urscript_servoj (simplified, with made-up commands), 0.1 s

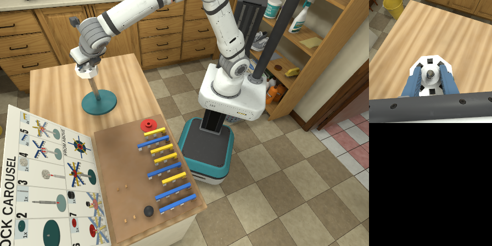R joints 51 27 88 -43 52 -96, 371 -569 1106, -22 -58 -78, -93 36 0, 31. Torso joints 494. Base. Camera 892 -51 1605, -60 -10 -80, -28 96 9
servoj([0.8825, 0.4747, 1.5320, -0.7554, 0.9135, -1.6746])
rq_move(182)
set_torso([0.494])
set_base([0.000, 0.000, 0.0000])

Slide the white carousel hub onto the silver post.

servoj([0.8827, 0.4799, 1.5358, -0.7576, 0.9066, -1.6679])
rq_move(255)
